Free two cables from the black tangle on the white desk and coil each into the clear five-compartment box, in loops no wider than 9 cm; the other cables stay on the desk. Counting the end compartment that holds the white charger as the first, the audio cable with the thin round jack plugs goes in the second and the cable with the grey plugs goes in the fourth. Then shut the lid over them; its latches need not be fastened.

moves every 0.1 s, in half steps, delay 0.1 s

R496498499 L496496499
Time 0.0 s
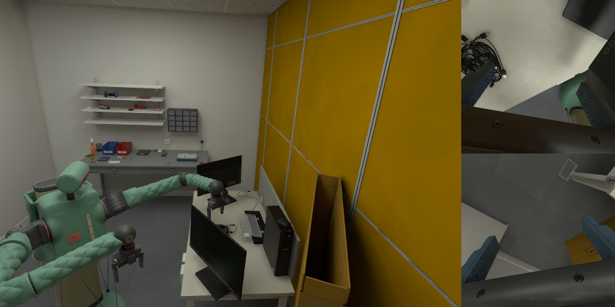C520 R389741484500600500566500575110e291703406 L484743610500600500434500425110e415722711

R496496499 L496494499
R498488499e510496503 L498488501e506486493
R498480501e510488503 L498480501e506476493
R496472501e510480503 L496472499e506468493
R496466501e510474503 L496464499e506462493
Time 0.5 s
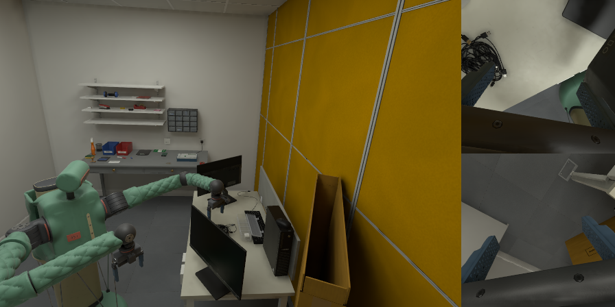C520 R389739484500600500566500575110e291701406 L484741610500600500434500425110e415720711

R498458499e509464504 L496456499e506454493
R498450499e509460504 L498448501e506450491
R496448499e509462504 L498444501e506452491
R496450499e509464504 L496450499e508452492
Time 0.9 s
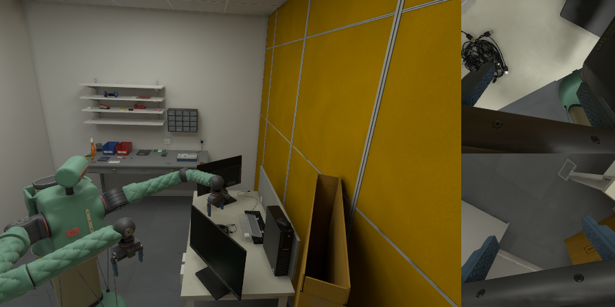C520 R389730484500600500566500575110e291693406 L484732610500600500434500425110e415712711

R496458501e510468503 L496458499e506456491
R498458501e510466503 L496458499e506454493
R498456499e510464503 L496456499e506452493
R496454499e510462503 L496452501e506452493
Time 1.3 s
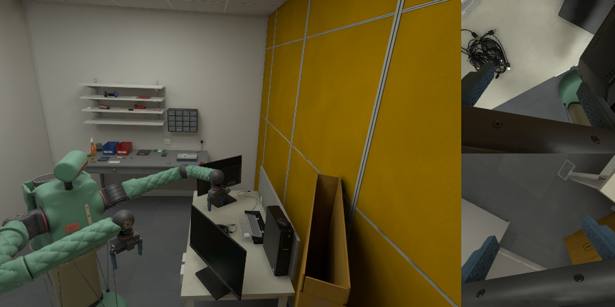C520 R389721484500600500566500575110e291684406 L484723610500600500434500425110e415704711

R496452499e510460503 L496452501e506450493
R496454501e510462503 L496454501e506448493
R498454501e512460503 L498452499e506446491
R498452499e509460504 L498450499e508446494
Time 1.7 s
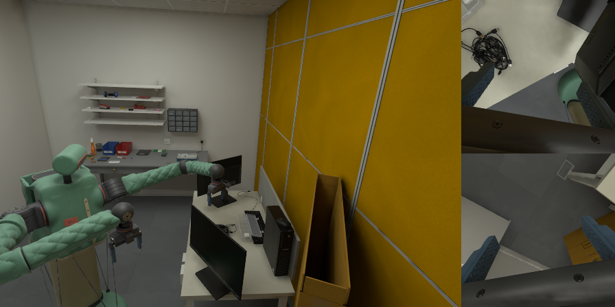C520 R388710484500600500566500575110e291672406 L484712610500600500434500425110e415691711

R496456499e509464504 L496456499e506452491
R496462499e510472503 L496458499e506460491
R496460501e512470503 L496460499e506458491
R498458501e512466503 L496460501e506452493
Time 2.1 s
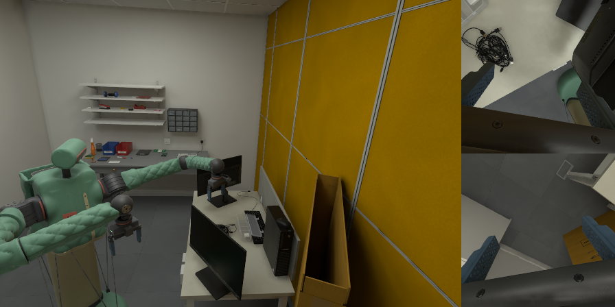C520 R389703484500600500566500575110e291666406 L484704610500600500434500425110e415685711

R496456501e510462503 L496454501e506450493
R496454499e510462503 L496452501e506450491
R496452499e509460504 L496450499e508446492
R496456499e511464505 L496454499e506450491
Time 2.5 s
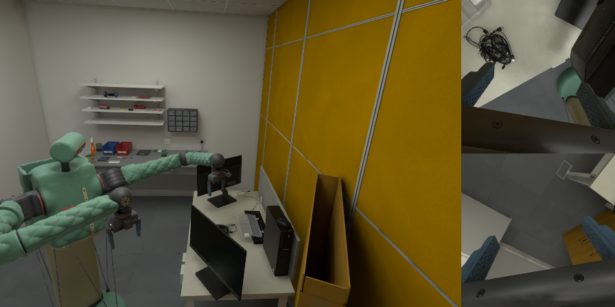C520 R389692484500600500566500575110e291655406 L484695610500600500434500425110e415674711

R496464501e512472503 L496462499e506458491
R498462499e512468503 L498462499e506456491
R498456499e512462503 L498456499e506450491
R496454501e512462503 L496452501e506448491
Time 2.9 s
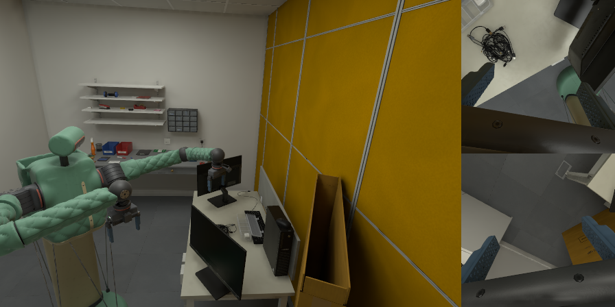C520 R389685484500600500566500575110e291649406 L484687610500600500434500425110e415668711

R496450501e512460503 L494448500e506446491
R496450501e511458505 L496448501e506446491
R496456499e511464505 L496456499e508452492
R496458499e512468503 L496458499e508454492
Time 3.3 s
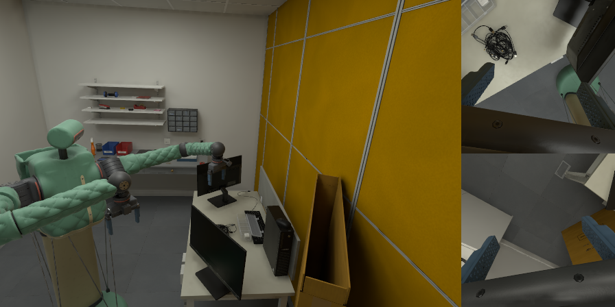C520 R389674484500600500566500575110e291637406 L484676610500600500434500425110e415656711

R496462499e512468503 L496462499e506452491
R496466501e512468503 L496464499e506452493
R496472501e512474503 L496468501e506460493
R496480501e512486503 L496480501e504472493
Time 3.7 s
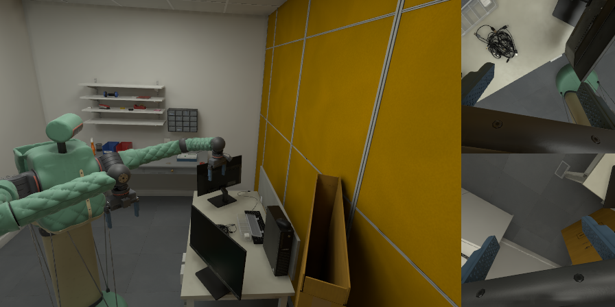C520 R389668484500600500566500575110e291631406 L484670610500600500434500425110e415650711

hold
hold
hold
hold
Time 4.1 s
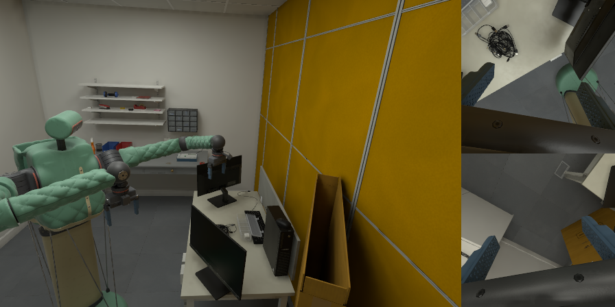C520 R389666484500600500566500575110e291629406 L484668610500600500434500425110e415647711

hold
hold
R496496501
R497498505502502499500
R501502513504506499500
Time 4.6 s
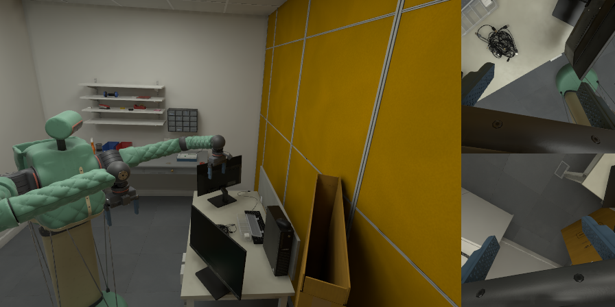C520 R389666485500600501566500575110e291629406 L484668610500600500434500425110e415647711

R503506519507508498500e517506507
R503508528509510498500e517504507
R503508536513514499500e521510508
R505512545515518500500e525514509
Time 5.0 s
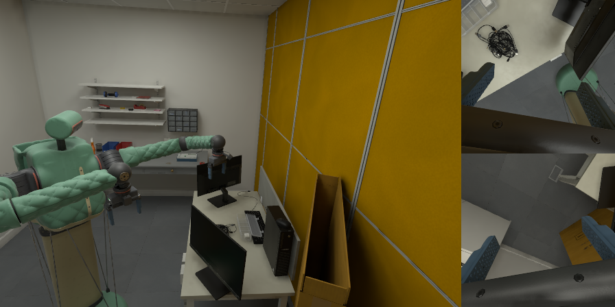C520 R390668490501600507572494569110e293629406 L484668610500600500434500425110e415647711

R509514552517520498500e528512512
R509514558521522499500e528514512
R508512564522526502500e530516512
R506512570524530502500e530518512
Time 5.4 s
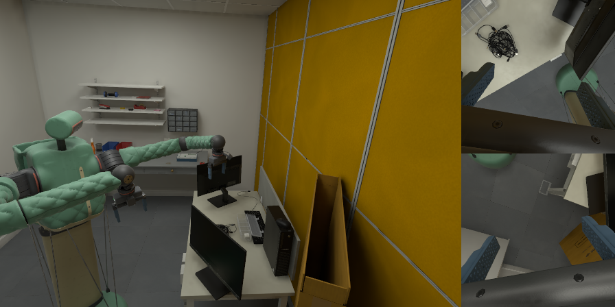C520 R393672503503598521583486554110e297631408 L484668610500600500434500425110e415647711

R509512577528532505500e533516515
R507512583531534508500e533518515
R506510586532536511500e535524516
R505506590535540516500e535526516
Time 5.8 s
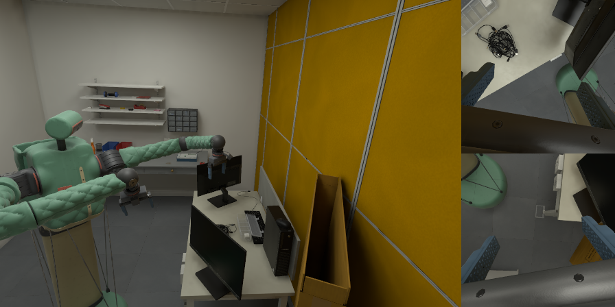C520 R395675520505591540594482528110e302633410 L484668610500600500434500425110e415647711

R506504597536542520500e539524518
R506500597538544522500e540526521
R505498599540544527500e540530521
R503494598543546532500e538530520
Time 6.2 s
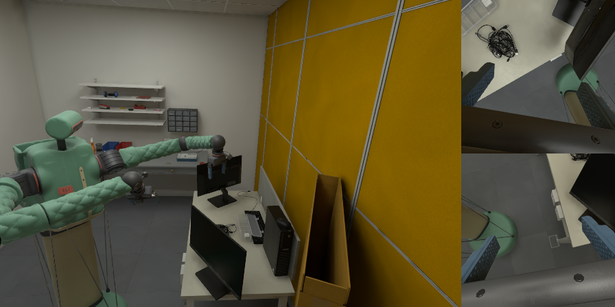C520 R397676539507580559600494497110e307636413 L484668610500600500434500425110e415647711

R504490596544546538500e539528523
R504484594543546542500
R505484590544546547500
R506480588545546549500
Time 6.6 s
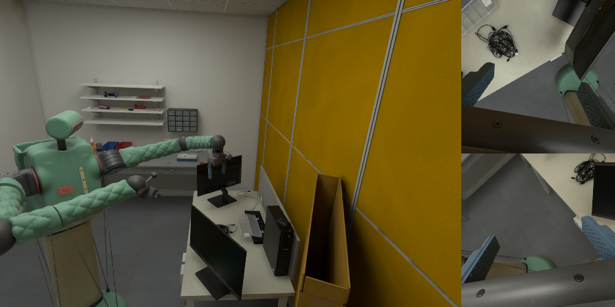C520 R399674559510561578590528467110e313639417 L484668610500600500434500425110e415647711

R508480581546544553500
R509478577545540555500
R510480571546540560500
R512480563544538559500e535536526
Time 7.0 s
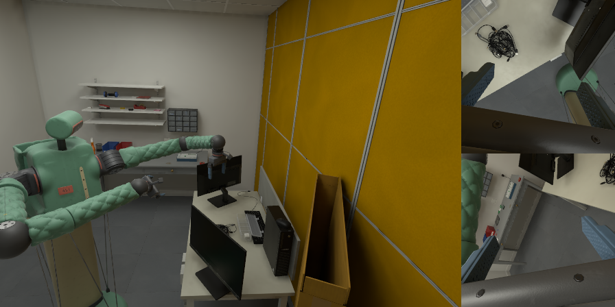C520 R402670578518535592551576461110e322644423 L484668610500600500434500425110e415647711

R514480557545536564500e537544531
R515484552546532562500e534542528
R517486546545532564500e534540530 Le510496492
R516490540545530564500
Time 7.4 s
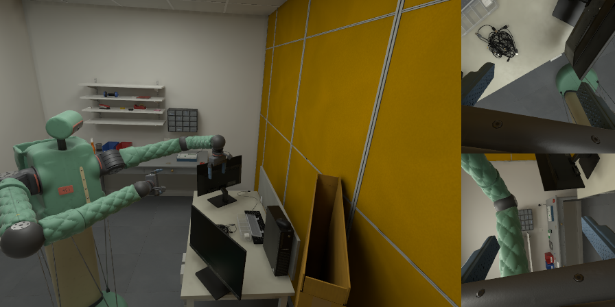C520 R406668588528517594507598481110e327648426 L484668610500600500434500425110e415647711

R518490534544528559500
R517498529542526559500e530540529 Le506494493
R518500525542524559500e528536528
R517502521541522554500e526534528
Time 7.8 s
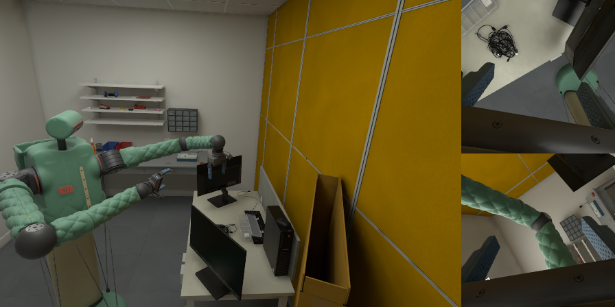C520 R411667596545501589457588520110e334655433 L484668610500600500434500425110e415648711

R514506516540522552500e524532527
R513508512539520550500e522532526
R511512511536518545500e522528526
R510510509533518540500e519524522 L496494499
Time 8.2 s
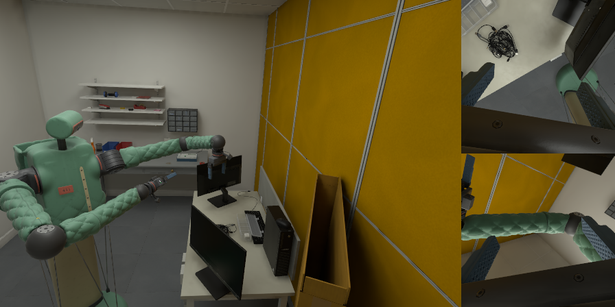C520 R415669599558496581435558550110e338659438 L484668610500600500434500425110e415648711

R509512506533518538500e519524524
R507512504530514535500e517520523
R505512503525512529500e514518518
R504514501524512527500e513520520
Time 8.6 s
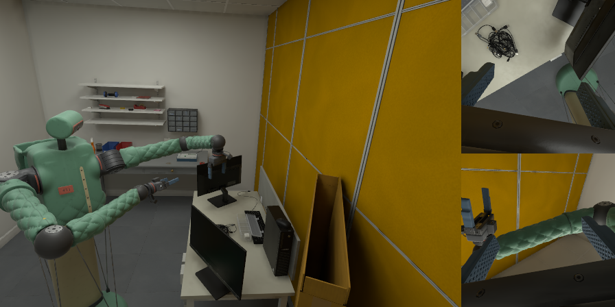C520 R418673600568495573430526567110e341662441 L484668610500600500434500425110e415647711

R504512501522512525500e513518520
R502510501518510519500e512514518
R499508502514508516500e510512515
R498504499511506511500e506510508
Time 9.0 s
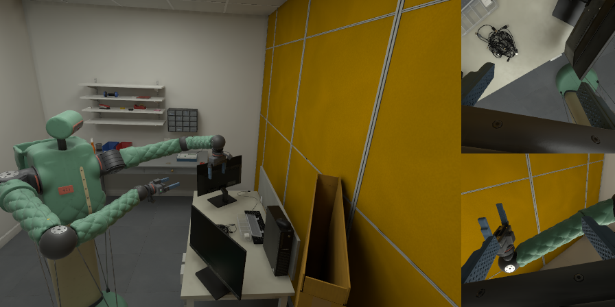C520 R419676601574496567433505574110e343664444 L484668610500600500434500425110e415647711

R498502499508504508500
hold
hold
R496496501500500500500
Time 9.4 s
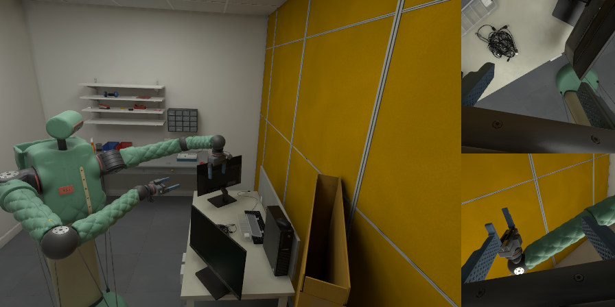C520 R419676601576497565435500576110e343665444 L484668610500600500434500425110e415647711

hold
L502514515500494500491
L515554543500482500500
L523584568500472500482
L527594577500470500500
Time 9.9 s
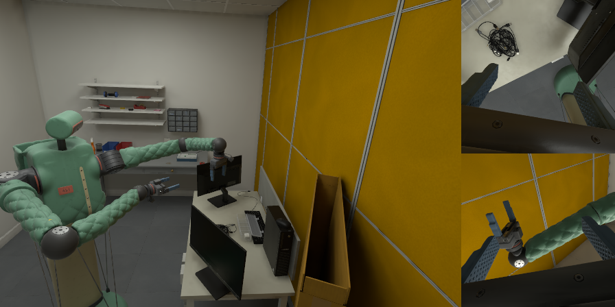C520 R419676601576497565435500576110e343665444 L486676616500600500441500419093e413650713

Re499506502 L528594576501470498491e472540526
L528594576501468498500
L528590574501468498490
L526594573500470500500
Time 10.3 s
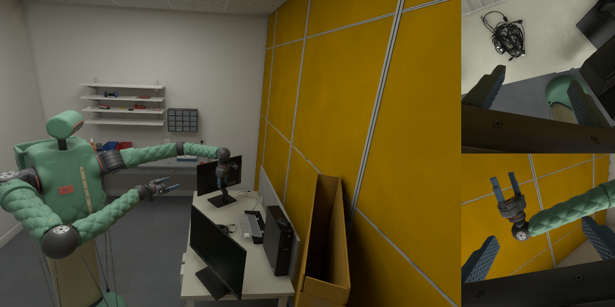C520 R419676601576497565435500576110e343665444 L494699635500600500464500407073e403662722

L528594574500470500491e482522512
L528592574501470498500
L528592576501470498491
R496498499 L528594576501470498500
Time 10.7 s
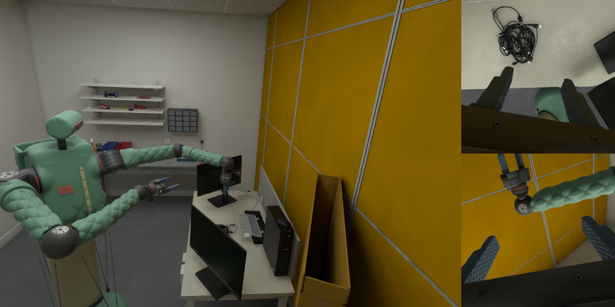C520 R419676601576497565435500576110e343665444 L501721651500600500486500401055e398667726

L530594576501468498491
L529592572501468498500e510500492
L529592572500470500492
L529592570500470500500
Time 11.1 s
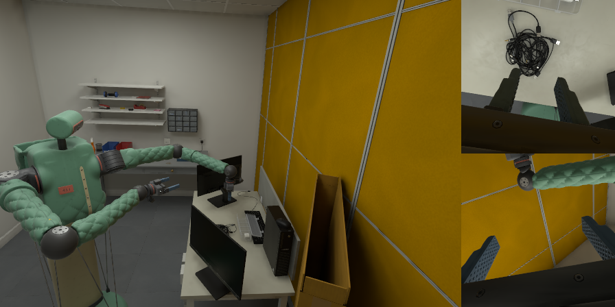C520 R419676601576497565435500576110e343665444 L508742667500600500509500400038e397669726

L530596568501468498492
L531596564501466498500
L528592559501468498492
L523578547501472498500
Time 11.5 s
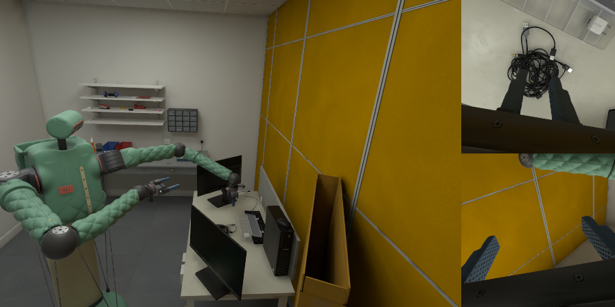C520 R419676601576497565435500576110e343665444 L515761679499600500530500405022e401665724

L518568540501474498500
R496496501 L513566530501482498500
L508568523501490498500
L504572516
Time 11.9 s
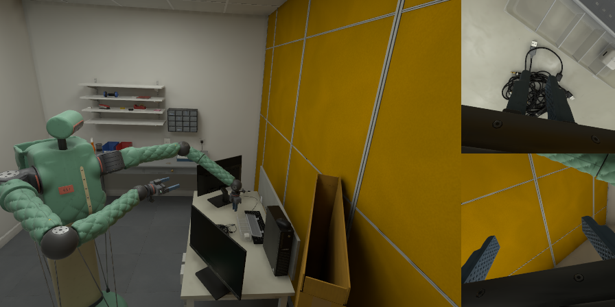C520 R419676601576497565435500576110e343665444 L519778688500600500545500411022e410659716

L500570508500498500500
L496548501
L494518498
hold
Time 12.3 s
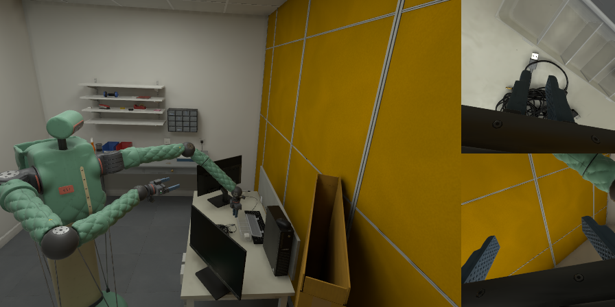C520 R419677601576497565435500576110e343665444 L520792689500600500547500412022e420657705

L491490502
hold
L496510507505500489500e515510481
L501538513515498473500e510518486
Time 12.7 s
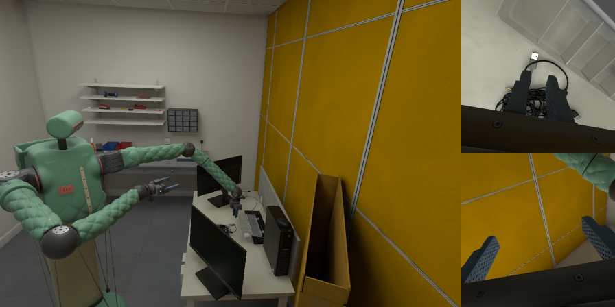C520 R419676601576497565435500576110e343665444 L520793690503600502547500412022e420658706

L502554515517498467500e513520481
L501552511513498473500e525520467
L498544506509500482500e529520462
L496536501e529528462
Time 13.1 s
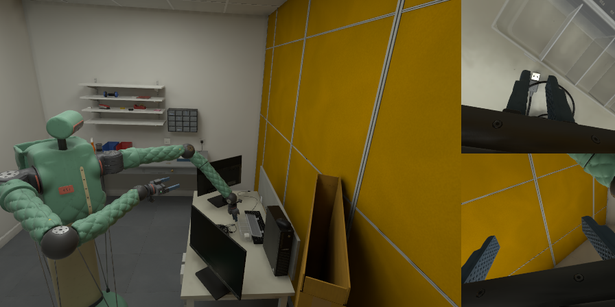C520 R419676601576497565435500576110e343665444 L522804692521597511548500412022e420660706

L496526501
L494520500
L493512496498500501500
L488504497496500507500e514522477
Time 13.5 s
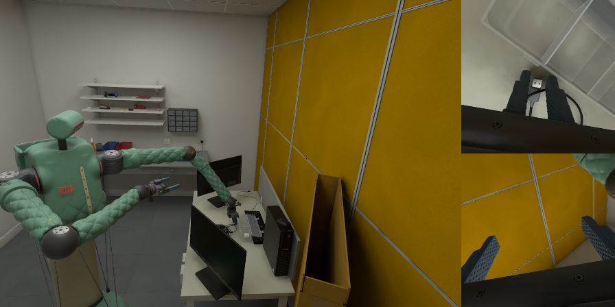C520 R419676601576497565435500576110e343665444 L521811692522597511547499412022e423664702

L485498496494498515500e512524478
L481498493491498520500e515528475
L482496489486500523500e518532472
L480496489485500525500e516536471
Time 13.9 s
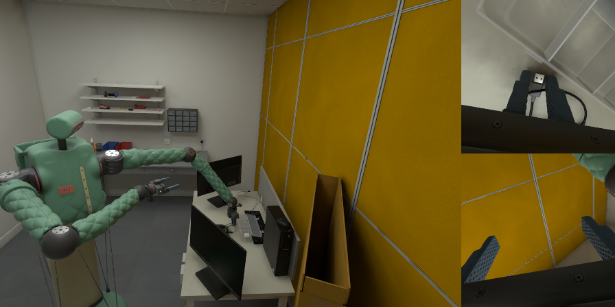C520 R419676601576497565435500576110e343665444 L519812691511599506548500412022e423666701

L484496492489500518500
L489496495496502509478
hold
L496494499500500500500
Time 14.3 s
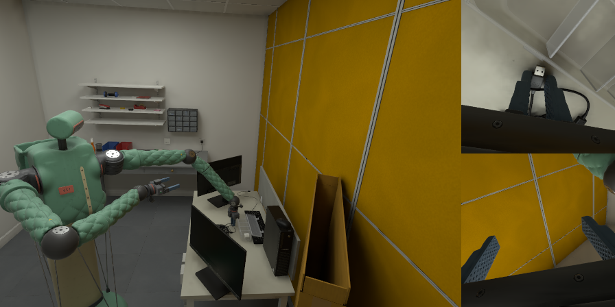C520 R419676601576497565435500576110e343665444 L517812690500600500547500412015e423669700

hold
hold
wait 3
L494492500
L494488500
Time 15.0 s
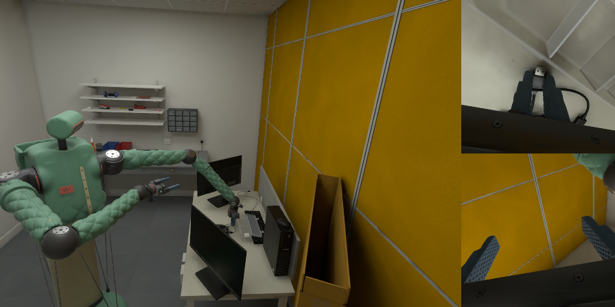C520 R419676601576497565435500576110e343665444 L517812690500600500548500412015e423669700

L494488498
hold
hold
hold
L491476496500504500500
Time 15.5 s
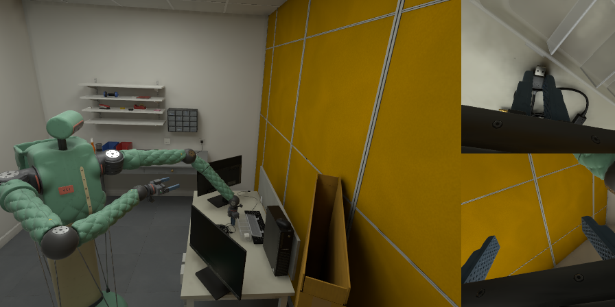C520 R419676601576497565435500576110e343665444 L517811690500600500548500412015e423669701

L485456494500506500500
L483442493500508500500
L482444491500510500500
L482444489502514499500
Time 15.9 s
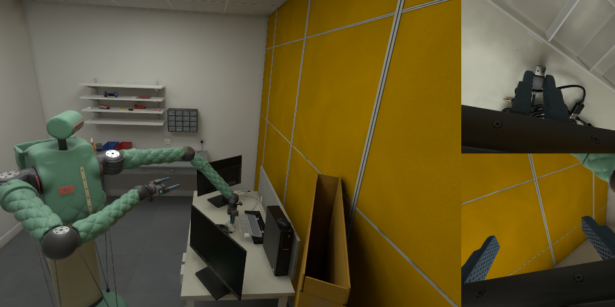C520 R419676601576497565435500576110e343665444 L514803688500600500543500410015e417664708

L483444487503518495500
L484440483503530488500
L482438481502540484500
L481436478503544482500
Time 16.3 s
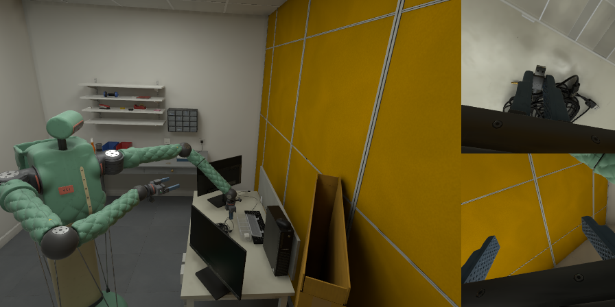C520 R419676601576497565434500576110e343665444 L512792685507600501526500403015e409659717

L479434478503546480500
L479434476501546480500
L482436475497544479500
Re504506507 L484434475495544478500e456496532
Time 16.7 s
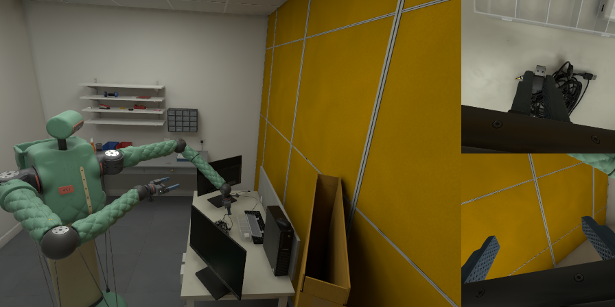C520 R419676601576497565434500576110e343665444 L508778680522598498492500400015e396654727

L485434477495542478500
L487430478493540473500
L486428482489538470500
L490426483485536471500
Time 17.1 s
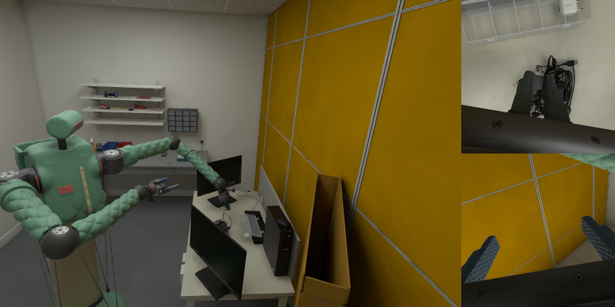C520 R419676601576497565434500576110e343665444 L505765676537592485462500407015e383653736

L490424483483536471500e454508525
L491426481480536472500e453522523
L490426483479536472500e453538521
L488426482478536475500e456546517
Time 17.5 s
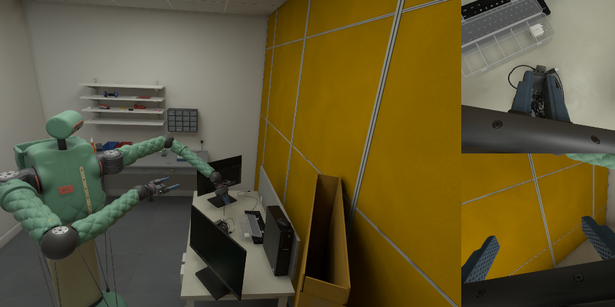C520 R419676601576497565434500576110e343665444 L504751673547581466442500419015e373654741

L484424481477536477500e466548512
L484424481475536477500e473548507
L484426481475534477500e481550503
L489452487485522486500e499536498
